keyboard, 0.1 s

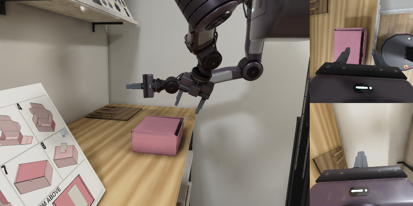R -124 160 1154, -99 6 9, -6 -100 5, 0. L 124 192 872, -24 87 43, 92 34 -19, 70. Base. Camera 1137, 0 20 98, 100 -2 0

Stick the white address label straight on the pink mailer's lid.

R> d1 w1 L> d1 w1 B 1 4 0.5
